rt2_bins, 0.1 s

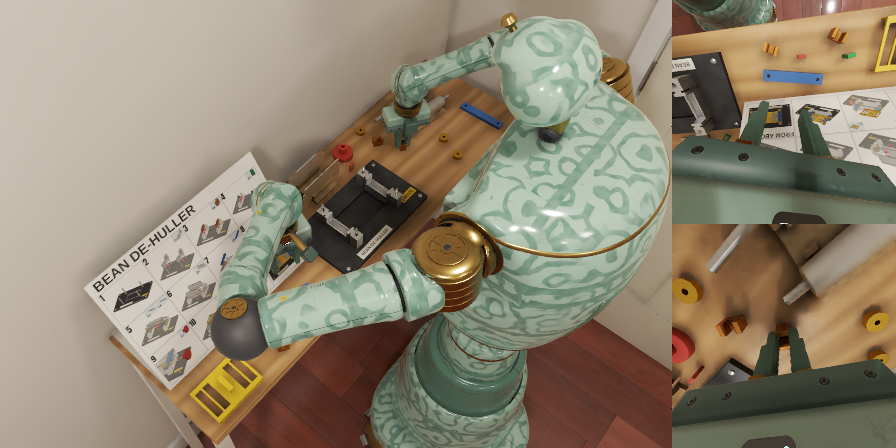R 437 -235 24, 0 0 -100, -55 -84 0, 15. L 371 268 138, -1 0 -100, 34 94 -1, 40. Base. Camera -138 708 1286, 36 -42 -83, -76 -65 0

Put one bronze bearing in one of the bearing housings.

0 127 130 138 128 128 133 230 128 128 128 128 128 128 162 128 128 128
